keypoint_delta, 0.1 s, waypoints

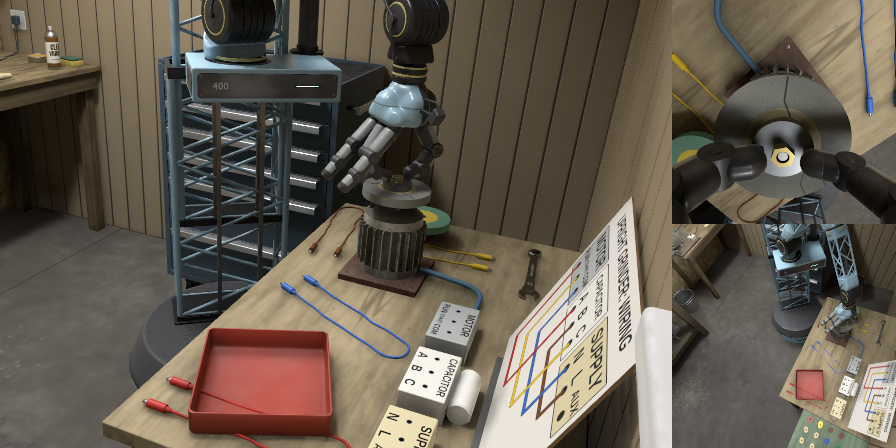R 137 384 1093, -1 100 0, -90 -1 -43, 25, tips 0 -26 158, 30 121 160, 0 23 160, -30 124 157. Base. Camera 575, 3 40 91, 100 -7 0

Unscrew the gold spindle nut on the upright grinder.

R500500502507500469491500529t500500500i500504497m500499500r500500500 B500500499
